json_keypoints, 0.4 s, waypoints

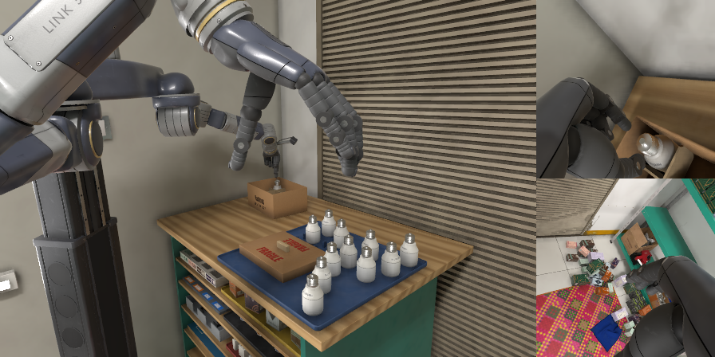R 482 -343 436, 0 0 -100, 100 0 0, 96, tips 15 -12 123, 21 106 124, 4 106 125, -13 107 122, -28 104 102. L 229 815 135, 1 11 -99, 13 -99 -11, 17, tips 15 -25 124, 15 -69 126, 7 -43 74, -10 -41 66, -22 -39 59. Base. Camera 539 -701 510, -22 94 -25, 98 21 -4
{"right": {"points": [482.3, -342.8, 555.5, 424.0, -342.8, 435.6, 540.0, -342.8, 435.4], "thumb": [14.9, -12.0, 123.1], "index": [21.1, 105.6, 124.2], "middle": [3.9, 106.3, 125.3], "ring": [-12.6, 106.7, 121.6], "little": [-28.1, 104.4, 102.2]}, "left": {"points": [228.7, 801.3, 254.1, 231.7, 796.5, 132.9, 227.0, 832.5, 136.8], "thumb": [15.1, -24.6, 124.5], "index": [15.3, -69.0, 125.9], "middle": [6.5, -43.3, 73.9], "ring": [-9.7, -40.8, 65.5], "little": [-21.6, -39.1, 59.5]}, "base": [0.0, 0.0, 0.000]}

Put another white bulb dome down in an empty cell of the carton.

{"right": {"points": [482.1, -343.0, 555.5, 423.9, -342.8, 435.6, 539.9, -342.8, 435.4]}, "left": {"points": [227.9, 801.5, 267.3, 230.8, 796.5, 146.1, 226.1, 832.4, 149.9], "thumb": [15.1, -24.7, 124.5], "index": [15.2, -68.0, 125.8], "middle": [6.5, -43.4, 74.1], "ring": [-9.7, -40.8, 65.7], "little": [-21.3, -39.0, 58.9]}, "base": [0.1, 0.0, 0.000]}
